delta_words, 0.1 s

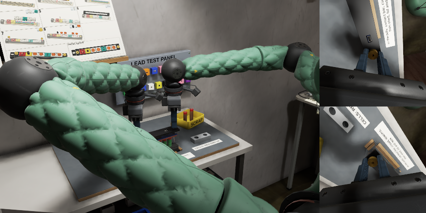R 40 523 1081, 0 100 0, 0 0 -100, 23. L -95 522 1004, 0 100 0, 3 0 -100, 23. Camera 656, -1 39 92, 100 3 0

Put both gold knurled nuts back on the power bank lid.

R down 4 tipaway 0 close 5 L left 1 down 3 close 5
